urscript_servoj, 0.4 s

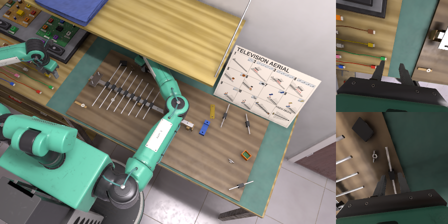R joints 84 5 -86 59 -96 90 -26, 708 20 49, 0 0 -100, 98 -19 0, 32. L joints 94 82 -88 130 -87 93 -132, 412 383 122, 1 0 -100, 1 -100 0, 40. Torso joints 564. Base. Camera 8 -413 1343, 37 15 -92, 45 -89 4
servoj([1.4726, 0.0919, -1.5088, 1.0276, -1.6828, 1.5637, -0.4494]) # right
rq_move(181) # right
servoj([1.6345, 1.4344, -1.5427, 2.2712, -1.5149, 1.6233, -2.2958]) # left
rq_move(162) # left
set_torso([0.564])
set_base([0.000, 0.000, 0.0000])

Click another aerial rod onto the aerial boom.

servoj([1.4514, 0.0881, -1.5196, 1.0145, -1.6938, 1.5425, -0.4570]) # right
